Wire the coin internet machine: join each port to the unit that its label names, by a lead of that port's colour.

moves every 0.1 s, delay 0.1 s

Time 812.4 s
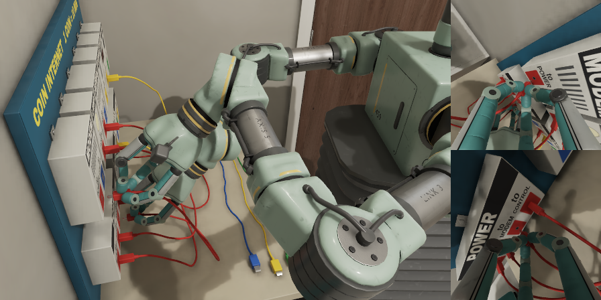C535 R451634386427566483565575516005t500494644i512505645m489505645e513583463 L457593360429567479435426483005t500506644i513496646m490495646e530576313

R494498500 L494498499500500500500
R494498501 L494499499
R494498501 L495499499
L496499499
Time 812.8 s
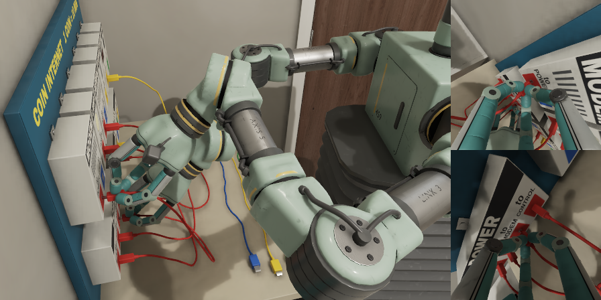C535 R449633386427566483565575516005t500494644i512505645m489505645e514583462 L455593359429568479435426482004t500506644i513496646m490495646e529576314

hold
hold
hold
hold
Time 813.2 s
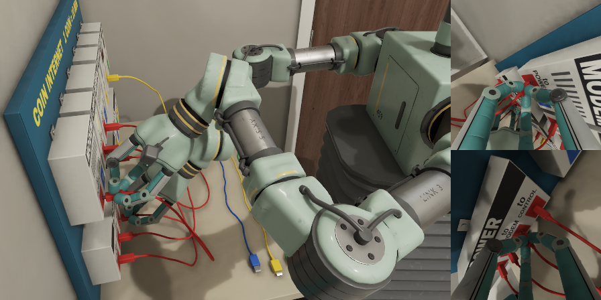C535 R448633386427567483565575516005t500495644i512506645m489506645e514584461 L455593359429568479435426482004t500506644i513495646m490495646e529577314

hold
R497500502 L497500499
R495500501 L496501499
R494500501 L495501499
R493500501 L494501498t500499500m521506487
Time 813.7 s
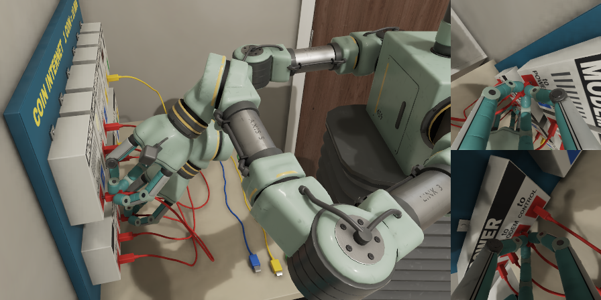C535 R448633386427567483565575516005t500495644i512506645m489506645e514584461 L454593359429568479435426482004t500505644i513495646m490494646e529577314

R492500502 L493501498
R491500502 L492501497
hold
R493500501
